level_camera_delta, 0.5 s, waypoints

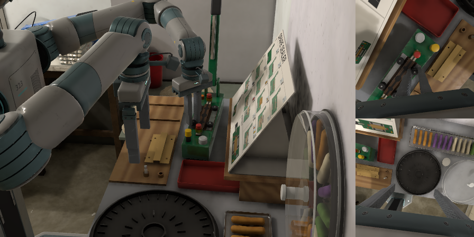R -106 578 830, 0 100 0, -10 0 -99, 128. L 28 785 1239, 0 100 1, -84 1 -54, 20. Base. Camera 870, -2 53 85, 100 3 0

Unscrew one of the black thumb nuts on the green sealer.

R499500500500500500500 L499501500500395500489 B500500500
